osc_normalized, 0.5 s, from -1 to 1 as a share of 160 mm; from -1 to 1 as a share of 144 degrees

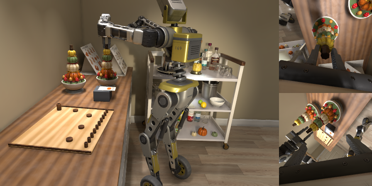R 557 -97 395, -12 75 -65, -26 -65 -71, 110. L 549 155 327, 0 0 -100, 91 41 0, 33. Base. Camera -742 1089 520, 66 -67 -34, -71 -71 4

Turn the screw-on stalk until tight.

[0.000, 0.000, 0.000, 0.000, 0.000, 0.000, -1.00, 0.000, 0.000, 0.000, 0.000, 0.000, -0.005, 0.65, 0.000, 0.000, 0.000]
